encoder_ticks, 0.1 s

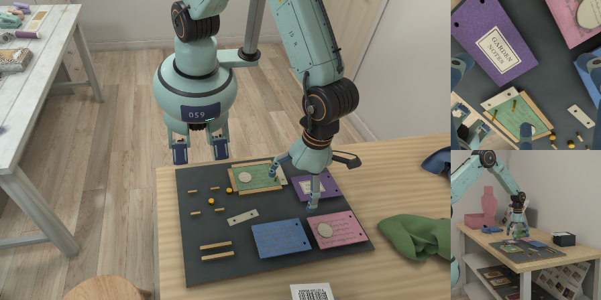R joints -20 33 93 -1 46 84, 481 195 76, -2 4 -100, 44 -90 -4, 130, tips 0 -74 146, 63 37 147, -63 36 147. Torso joints 260. Base. Camera 848 -93 615, -68 16 -72, 19 98 4
1818,2422,3110,2040,2571,3007,130,0,-74,146,63,37,147,-63,36,147,260,0,0,2048

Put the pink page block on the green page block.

1810,2460,3036,2032,2609,2855,130,0,-73,146,63,36,147,-63,36,147,260,0,0,2048
